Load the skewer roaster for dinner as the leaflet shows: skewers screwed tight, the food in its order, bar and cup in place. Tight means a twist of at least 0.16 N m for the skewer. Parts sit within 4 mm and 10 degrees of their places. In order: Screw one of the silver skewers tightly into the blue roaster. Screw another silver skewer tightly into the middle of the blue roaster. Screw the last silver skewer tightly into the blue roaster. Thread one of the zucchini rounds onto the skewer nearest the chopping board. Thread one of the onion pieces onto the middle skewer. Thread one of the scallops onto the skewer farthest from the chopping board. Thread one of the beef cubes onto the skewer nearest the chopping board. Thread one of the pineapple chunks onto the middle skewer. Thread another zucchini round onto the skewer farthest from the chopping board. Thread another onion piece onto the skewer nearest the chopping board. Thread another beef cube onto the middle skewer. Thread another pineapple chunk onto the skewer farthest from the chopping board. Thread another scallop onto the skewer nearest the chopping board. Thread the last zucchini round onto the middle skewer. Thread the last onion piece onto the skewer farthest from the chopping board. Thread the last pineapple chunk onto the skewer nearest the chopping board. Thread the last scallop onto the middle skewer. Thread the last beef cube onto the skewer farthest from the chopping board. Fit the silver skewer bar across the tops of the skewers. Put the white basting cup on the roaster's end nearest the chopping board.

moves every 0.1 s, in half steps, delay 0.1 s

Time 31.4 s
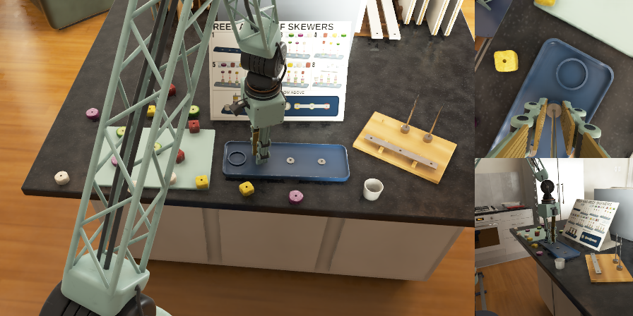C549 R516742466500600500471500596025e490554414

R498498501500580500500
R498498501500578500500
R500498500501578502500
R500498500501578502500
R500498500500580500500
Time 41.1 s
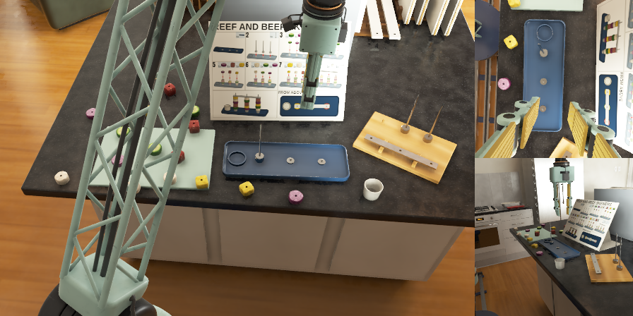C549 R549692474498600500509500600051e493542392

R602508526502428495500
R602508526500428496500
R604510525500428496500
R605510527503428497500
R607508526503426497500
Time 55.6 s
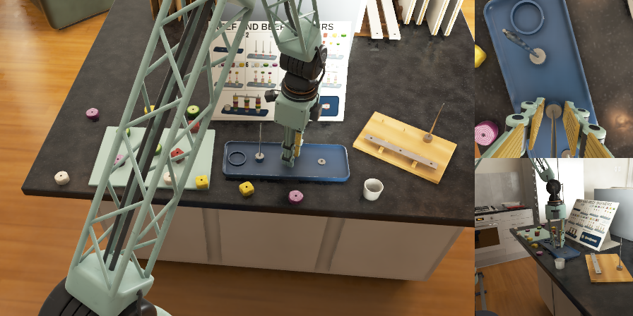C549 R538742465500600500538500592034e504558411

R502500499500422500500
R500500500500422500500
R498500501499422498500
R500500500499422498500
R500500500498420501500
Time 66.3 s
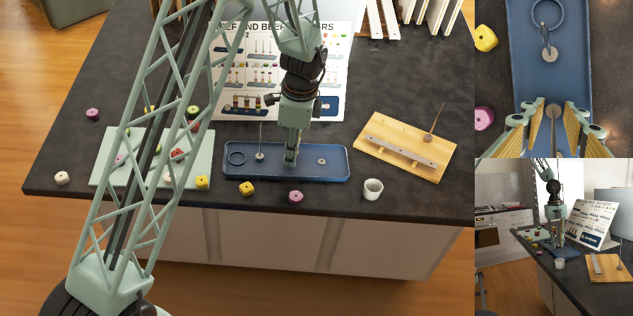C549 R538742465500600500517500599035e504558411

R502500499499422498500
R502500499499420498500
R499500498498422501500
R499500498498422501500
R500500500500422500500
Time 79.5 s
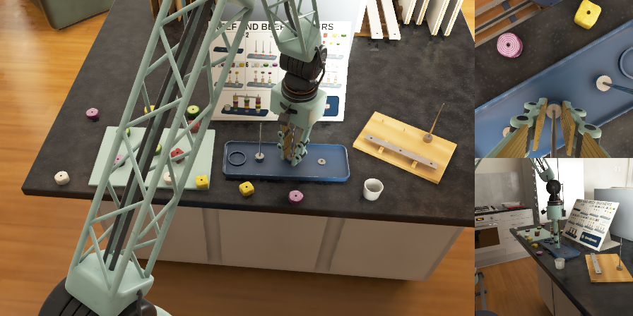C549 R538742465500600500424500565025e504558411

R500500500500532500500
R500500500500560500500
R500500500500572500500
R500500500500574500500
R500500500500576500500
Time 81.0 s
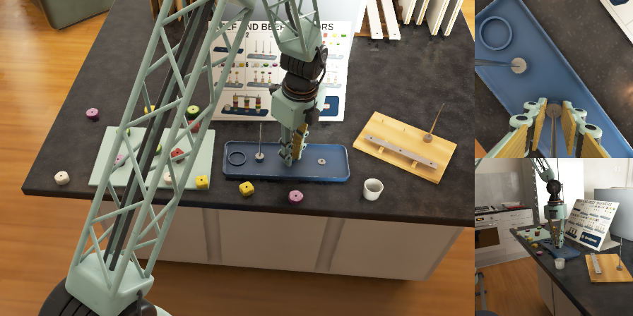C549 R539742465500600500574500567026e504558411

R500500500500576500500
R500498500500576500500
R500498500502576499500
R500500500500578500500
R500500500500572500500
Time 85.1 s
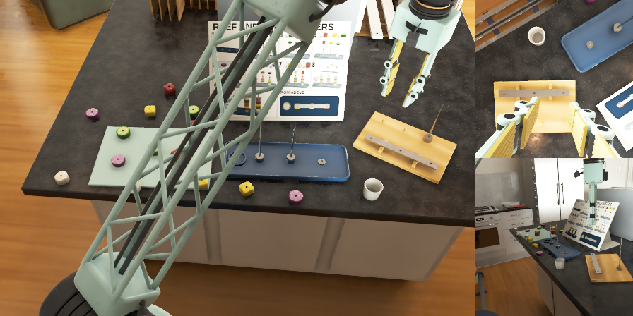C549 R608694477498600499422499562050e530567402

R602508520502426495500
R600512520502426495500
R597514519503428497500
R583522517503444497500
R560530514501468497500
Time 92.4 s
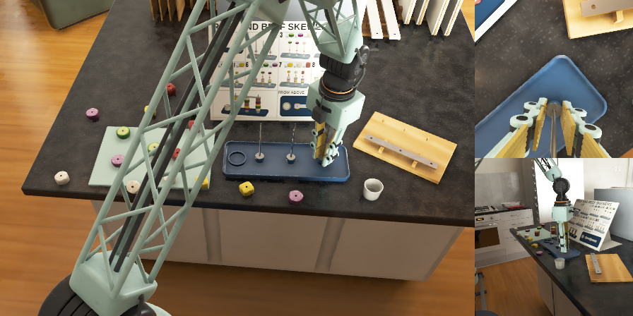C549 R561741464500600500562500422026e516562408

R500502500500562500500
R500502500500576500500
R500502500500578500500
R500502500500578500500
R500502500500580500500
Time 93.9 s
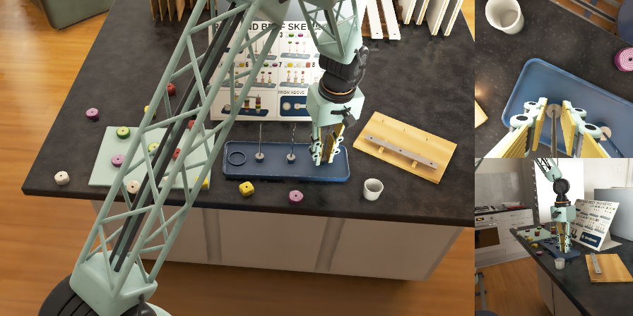C549 R561742464500600500402500482026e516563408

R500502500500578500500
R500500500500578500500
R500500500500578500500
R500500500500578500500
R500500500500578500500
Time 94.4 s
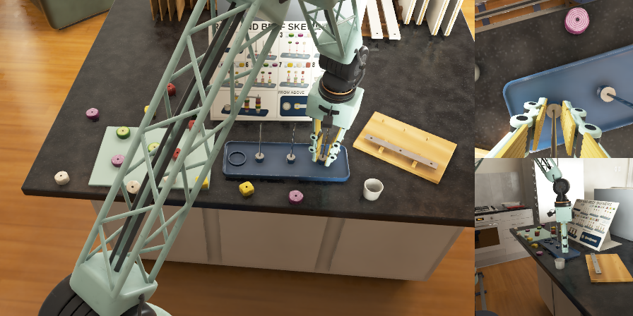C549 R561742464500600500415500553026e516563408

R500500500500578500500
R500500500500578500500
R500500500500578500500
R500500500500578500500
R500500500500578500500
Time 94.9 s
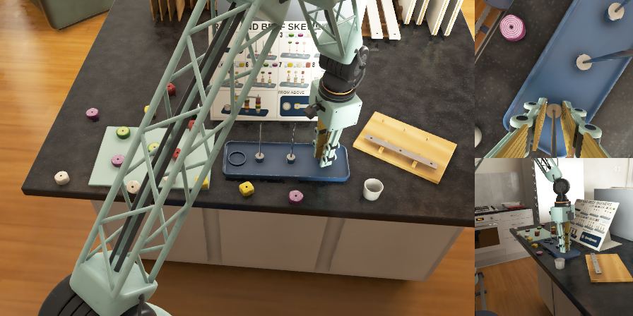C549 R561742464500600500471500596026e516563408

R500500500500578500500
R500500500500578500500
R500500500500578500500
R500500500500578500500
R500500500500580500500
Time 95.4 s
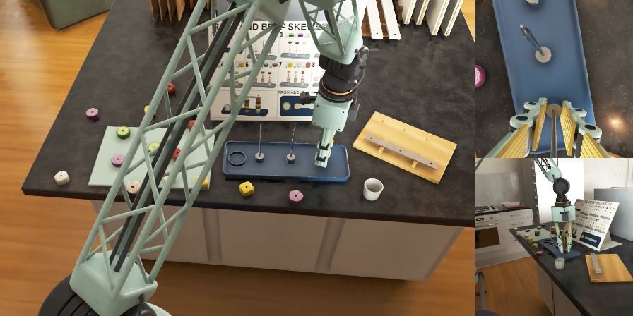C549 R561742464500600500543500590026e516563408

R500500500500578500500
R500500500500578500500
R500500500500578500500
R500500500500580500500
R500500500500580500500
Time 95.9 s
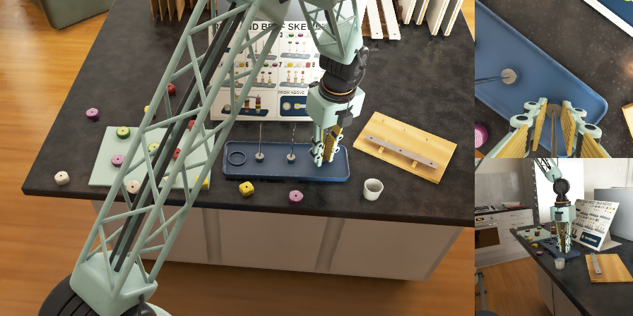C549 R561742463500600500592500539026e516563408

R500500500500578500500
R500500500500578500500
R500500500500578500500
R500500500500574500500
R500500500500546500500
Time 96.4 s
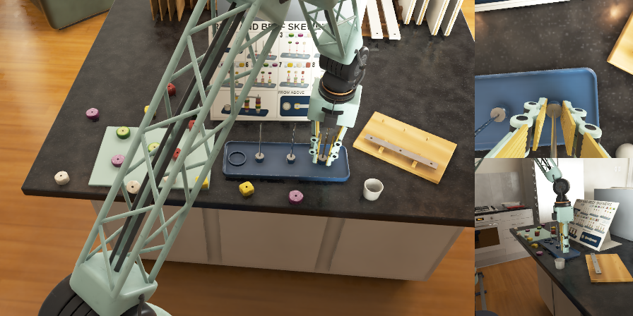C549 R561742463500600500594500467026e516563408

R500500500500516500500
hold
hold
R500500500500502500510
R500500500500502500508
hold
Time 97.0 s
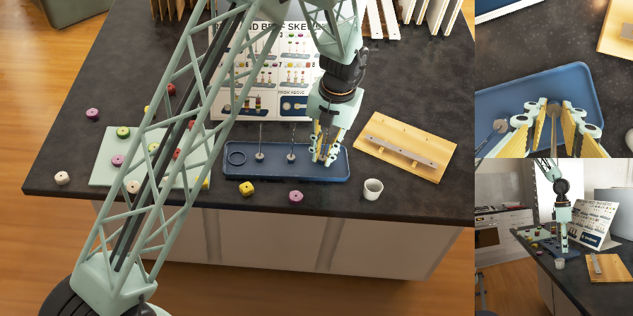C549 R561742463500600500589500454026e516563408

hold
R500500500500494500500
R500500500500466500500
R500500500500438500500
R501500502500424500500
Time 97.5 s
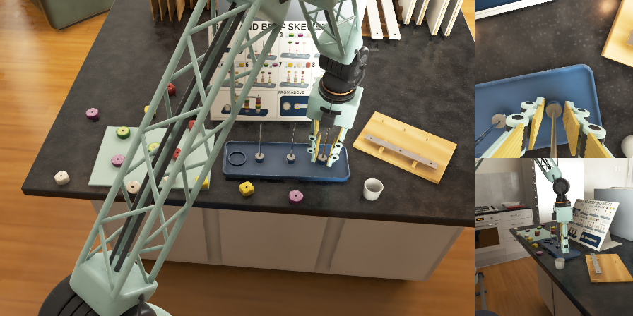C549 R561742463500600500595500469034e516563408

R501500502500422500500
R500500500500420500500
R499500498500420500500
R500500500500422500500
R500500500500422500500
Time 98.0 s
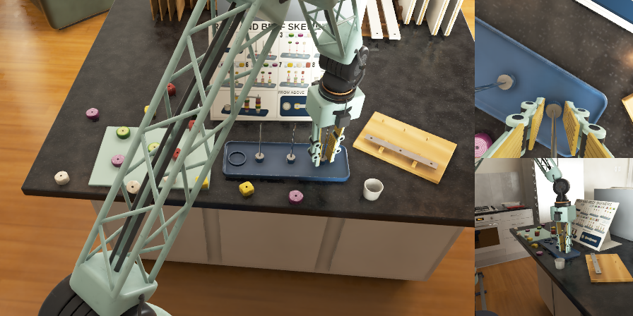C549 R561742464500600500594500534034e516563408

R500500500500422500500
R500500500500422500500
R500500500500422500500
R500500500500420500500
R500500500500420500500
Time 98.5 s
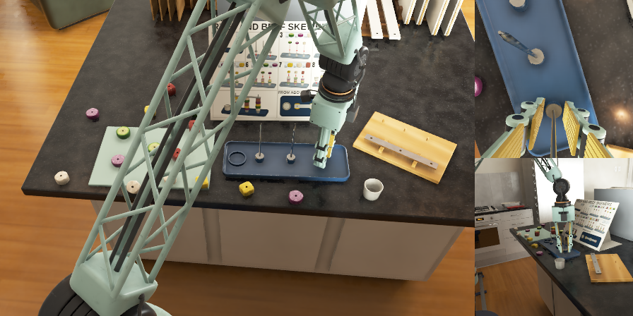C549 R561742464500600500541500591034e516563408

R500500500500422500500
R500500500500422500500
R500500500500422500500
R500500500500422500500
R500500500499422498500
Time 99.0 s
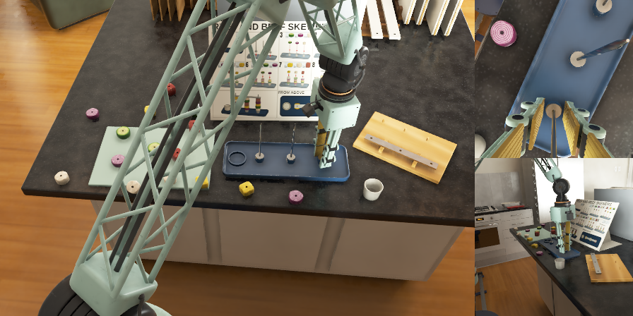C549 R561742464500600500476500597034e516563408

R500500500499422498500
R500500500500420500500
R500500500500420500500
R500500500500422500500
R500500500500422500500
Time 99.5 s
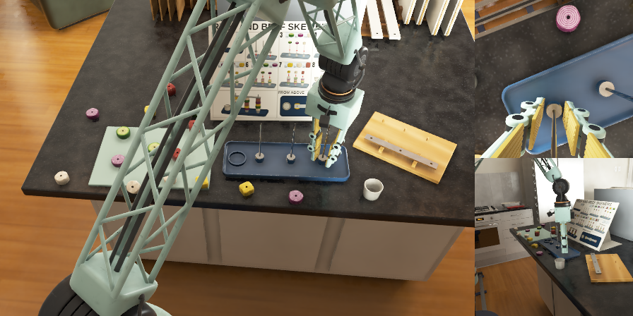C549 R561742464501600500417500555034e516563408

R500500500500422500500
R500500500500422500500
R500500500500422500500
R500500500500422500500
R500500500500420500500
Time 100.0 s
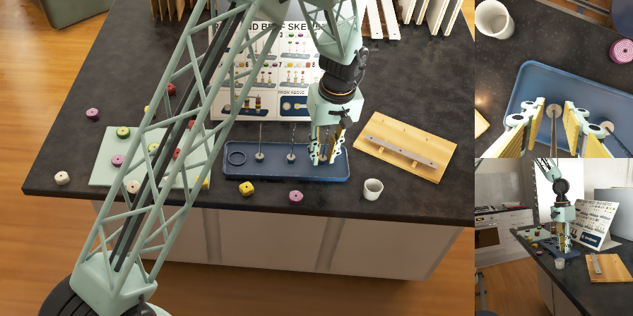C549 R561742464500600501402500478034e516563408

R500500500499422498500
R500500500499422498500
R500500500500422500500
R500500500498422501500
R500500500498422501500
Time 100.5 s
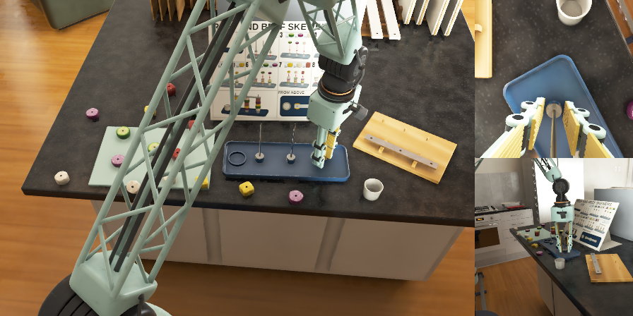C549 R561742464500600500442500418034e516563408

R498500501500420500500
R500500500500422500500
R500500500500422500500
R500502500500422500500
R502500499500422500500
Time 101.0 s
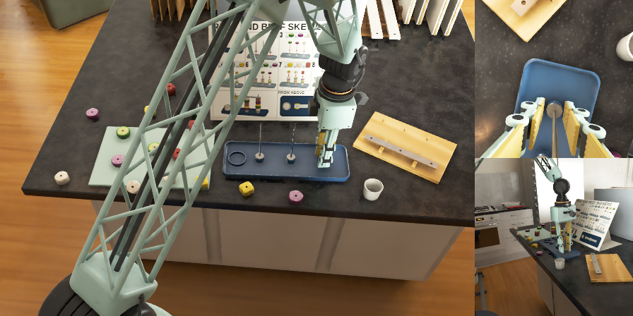C549 R561742464500600500512500401034e516563409

R500500500500422500500
R500500500500426500500
R500500500500454500500
R500500500500484500500
hold
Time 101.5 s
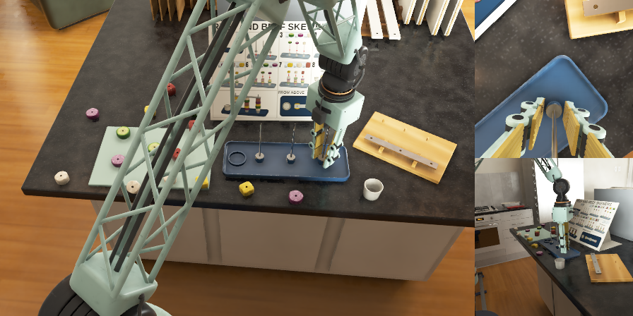C549 R561742464500600500564500423034e516563409

hold
R500500500500502500466
hold
R500500500500500500500
hold
hold
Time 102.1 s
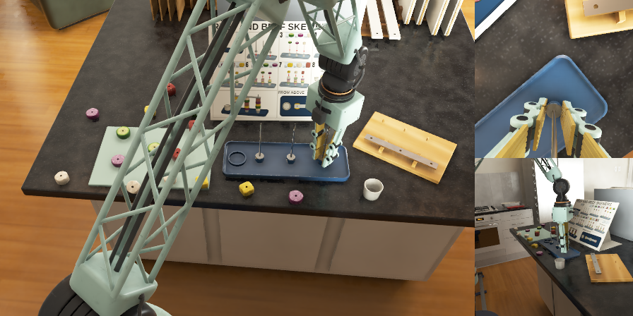C549 R561742464500600500564500423025e516563409

hold
R500500500500518500500
R500500500500548500500
R500500500500572500500
R500500500500578500500
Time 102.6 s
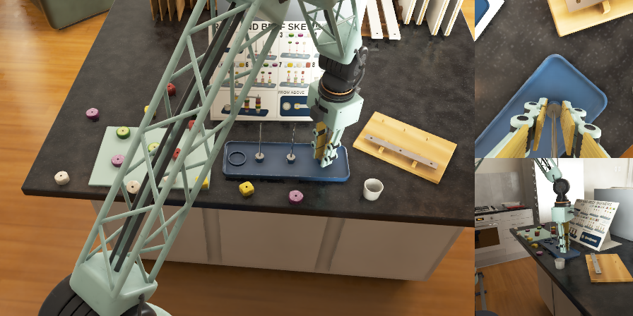C549 R561742464500600500544500410025e516563409

R500500500500578500500
R500500500500580500500
R500500500500580500500
R500500500502578499500
R500500500502578499500
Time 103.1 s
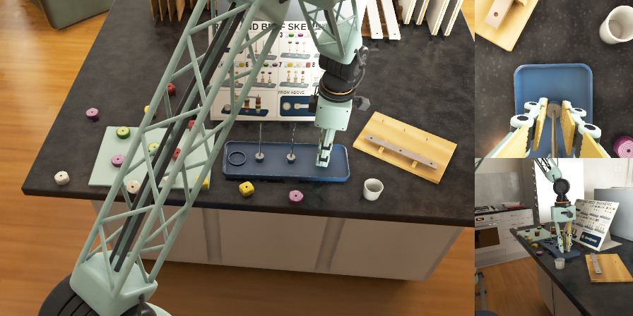C549 R561742464500600500479500402025e516563409

R500500500500578500500
R500500500500578500500
R500500500500578500500
R500500500501578502500
R500500500500578500500
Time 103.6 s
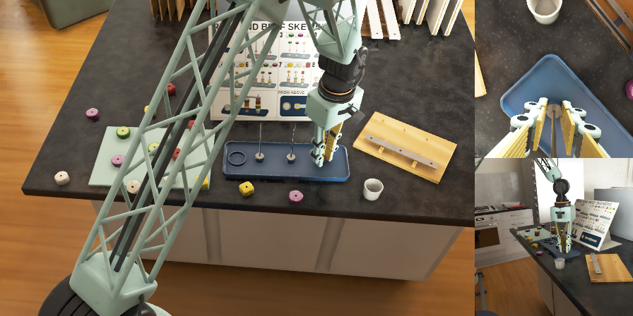C549 R561742464500600500415500447025e516563409

R500500500500580500500
R500500500500578500500
R500500500502578499500
R500500500502578499500
R500498500500578500500
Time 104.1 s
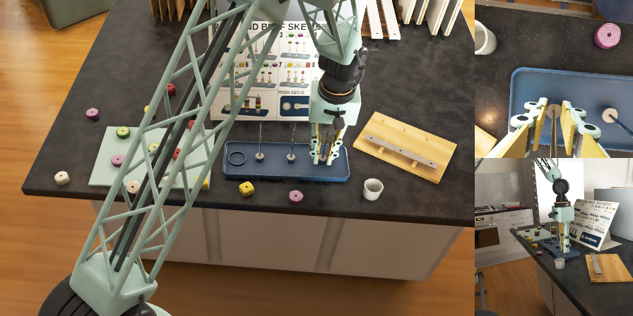C549 R561742464501600501402501518025e516563408

R500498500500580500500
R500498500500580500500
R500498500500580500500
R500498500500578500500
R500498500500578500500
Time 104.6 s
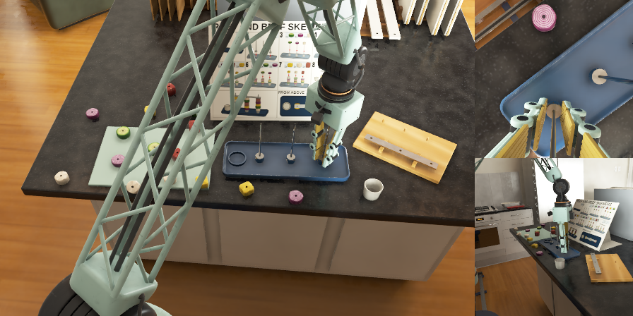C549 R561742464501600500439501579025e516563409

R500498500500578500500
R500498500502578499500
R500498500502578499500
R500498500500578500500
R500498500501580502500
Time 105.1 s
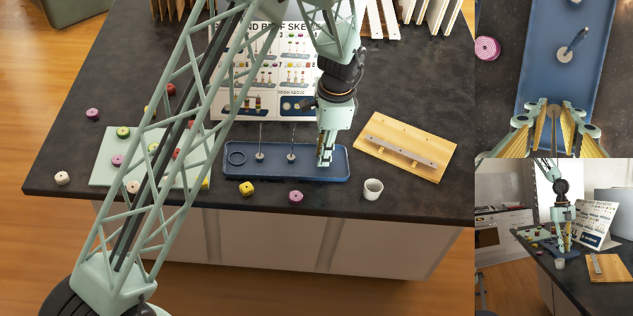C549 R561742464501600500508500600025e516563409

R500498500503580501500
R500498500502578499500
R500498500500578500500
R500498500500578500500
R500498500500578500500
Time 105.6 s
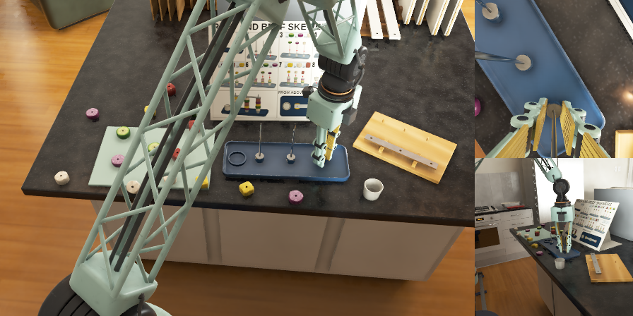C549 R561742464500600500573500569025e516563409

R500498500500578500500
R500498500500580500500
R500498500502580499500
R500498500502578499500
R500498500502578499500
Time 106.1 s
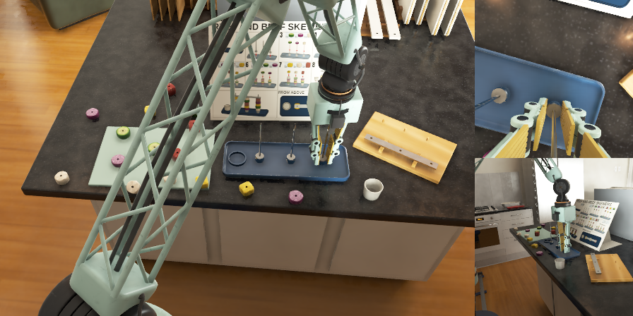C549 R561742464500600500600500502025e516563409

R500498500500578500500
R500498500500560500500
R500498500500530500500
hold
hold
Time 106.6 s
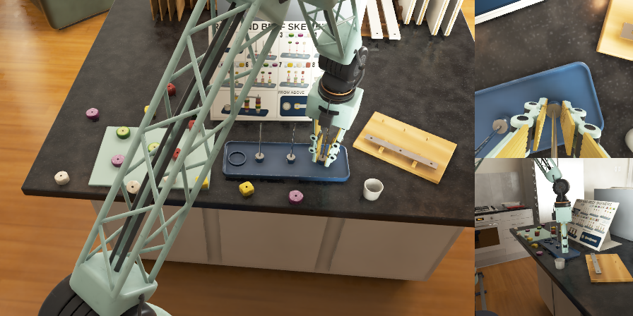C549 R561742464500600500589500454025e516563409

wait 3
R500496500
hold
hold
R500496500500500500510
R500496500500500500509
hold
hold
R500500500
hold
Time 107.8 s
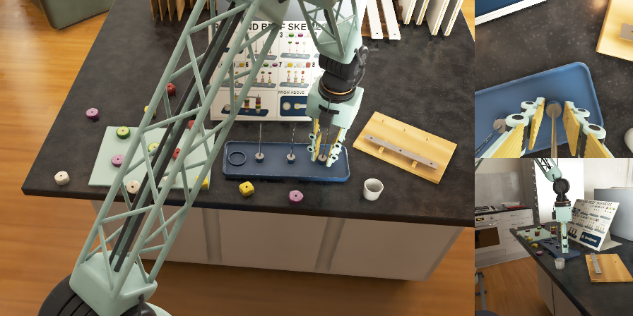C549 R561741464500600500589500454034e516563408

R500500500500482500500
R500500500500452500500
R500500500500430500500
R500500500500422500500
R500500500500420500500
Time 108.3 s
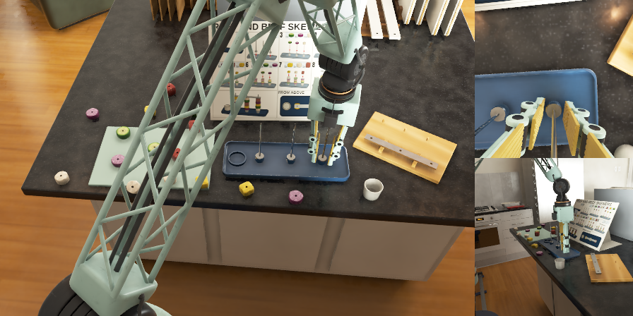C549 R561742464500600500598500483034e516563408

R500500500500420500500
R500500500500420500500
R500500500500422500500
R500500500500422500500
R500500500500422500500
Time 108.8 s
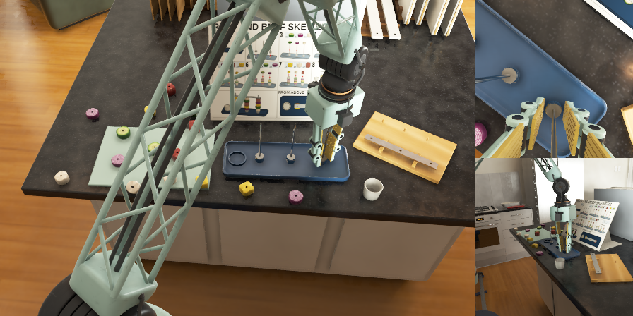C549 R561742464500600500588499547034e516563408

R500500500500422500500
R500500500500422500500
R500500500500422500500
R500500500499420498500
R500500500499422498500
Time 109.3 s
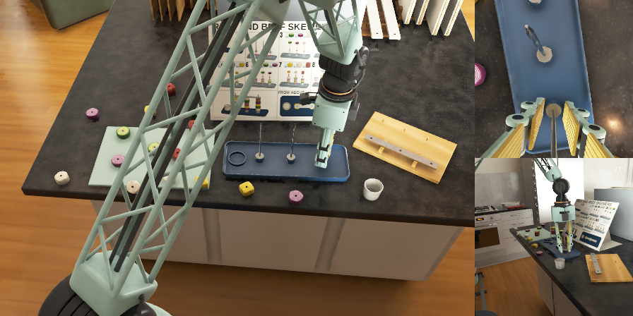C549 R561742464500600501527499596034e516562408

R498500501498422501500
R500500500498422501500
R500500500500422500500
R500500500500422500500
R500500500500422500500
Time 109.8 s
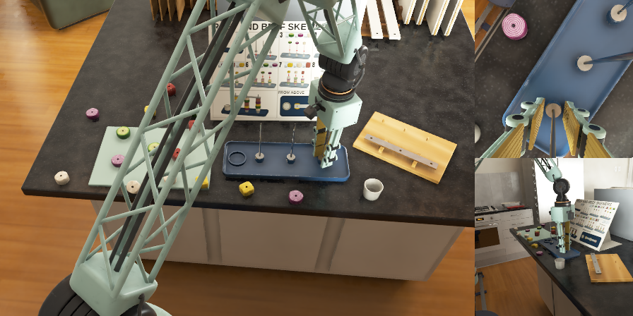C549 R561742464500600500455500589034e516563408

R500502500500420500500
R500500500500420500500
R500500500500422500500
R500500500500424500500
R500500500500422500500
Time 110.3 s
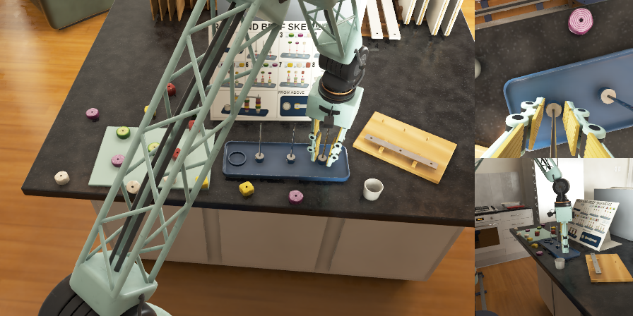C549 R561742464500600500410500543034e516563408

R500500500500422500500
R500500500500422500500
R500500500500422500500
R500500500500422500500
R500500500499422498500
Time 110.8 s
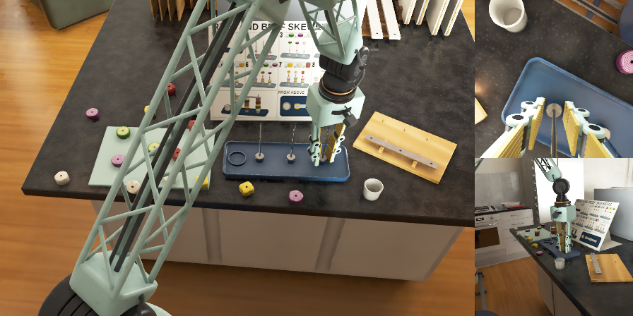C549 R561742464500600500404500471034e516563408

R500500500499420498500
R500500500500422500500
R502500499500422500500
R500500500500422500500
R498500501500422500500
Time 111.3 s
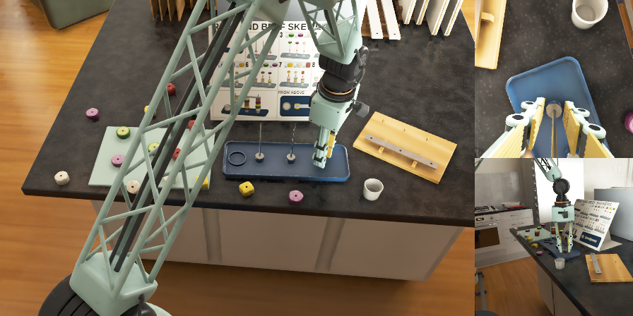C549 R561742464500600500455500411034e516563408

R500500500500422500500
R502500499500422500500
R500500500500420500500
R500500500500422500500
R500500500500422500500
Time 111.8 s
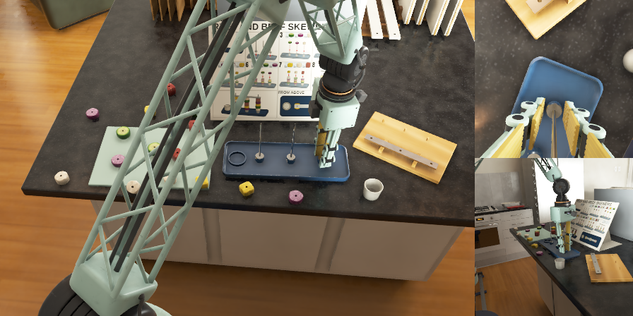C549 R561742464500600500526500404034e516563408

R500500500500438500500
R500500500500470500500
hold
hold
hold
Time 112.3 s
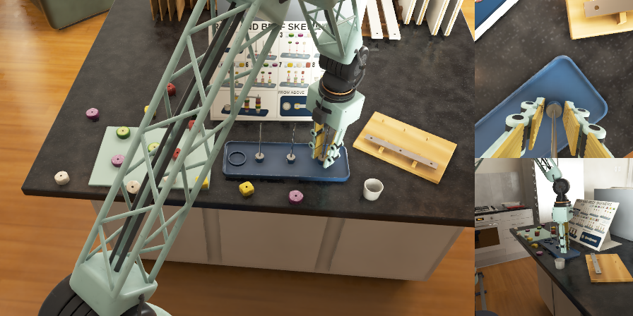C549 R561742464500600500564500423034e516563408

hold
hold
R500502500
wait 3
R500500500500500500466
hold
hold
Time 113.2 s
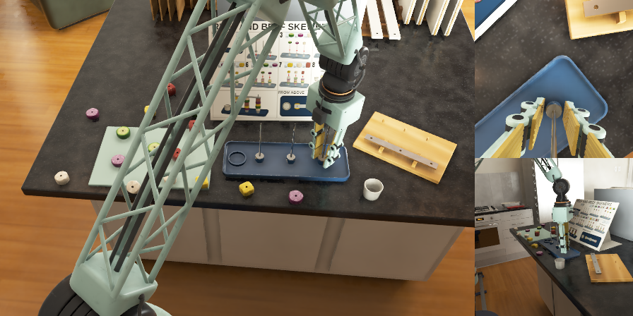C549 R561742464500600500564500423033e516563408

hold
R500500500500506500500
R500500500500532500500
R500500500500562500500
R498500501500576500500
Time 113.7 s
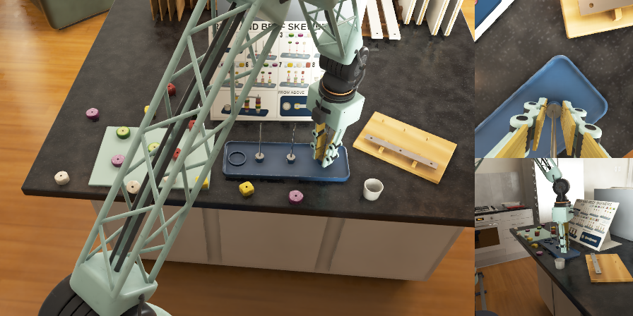C549 R561742464500600500556500417026e516563408

R498500501500580500500
R498500501500580500500
R500500500500578500500
R500500500500578500500
R498500501501578502500
